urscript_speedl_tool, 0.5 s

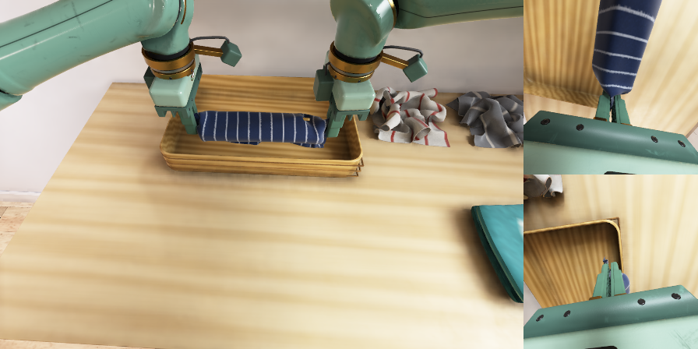R 128 331 341, 1 100 4, 4 4 -100, 4. L -128 333 350, -1 100 5, -6 5 -100, 5. Base. Head 3 54. Camera 1238, 0 81 58, 100 0 0

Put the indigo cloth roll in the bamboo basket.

speedl(in_tool([0.004, -0.050, 0.010, 0.09, 0.01, 0.00]), a=5) # right
rq_move(244) # right
speedl(in_tool([-0.003, -0.050, 0.010, 0.09, -0.01, 0.00]), a=5) # left
rq_move(242) # left
set_base([0.000, 0.000, 0.000])
set_head([0.00, 0.00])
